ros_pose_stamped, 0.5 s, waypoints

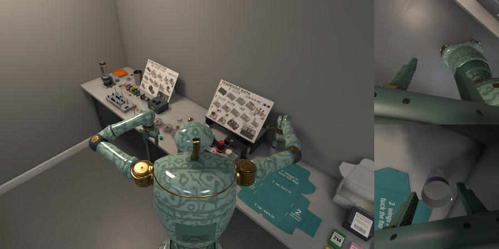R 505 -586 893, 1 0 -100, 98 -22 1, 70. L 398 249 1028, -1 -1 -100, -40 -92 1, 68. Base. Camera -565 47 2008, 76 -1 -65, -1 -100 0
right_pose: {position: {x: 0.5052, y: -0.5857, z: 0.8930}, orientation: {x: 0.779, y: 0.626, z: 0.002, w: 0.002}}
right_gripper: {position: 0.0701}
left_pose: {position: {x: 0.3984, y: 0.2493, z: 1.0282}, orientation: {x: 0.979, y: -0.206, z: -0.002, w: 0.006}}
left_gripper: {position: 0.0682}
base: {forward: 0.0000, left: 0.0000, turn_left: 0.000}

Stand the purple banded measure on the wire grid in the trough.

right_pose: {position: {x: 0.5054, y: -0.5866, z: 0.8873}, orientation: {x: 0.779, y: 0.627, z: 0.003, w: 0.002}}
left_pose: {position: {x: 0.3985, y: 0.2494, z: 1.0281}, orientation: {x: 0.979, y: -0.206, z: -0.002, w: 0.006}}
base: {forward: 0.0001, left: 0.0001, turn_left: 0.000}
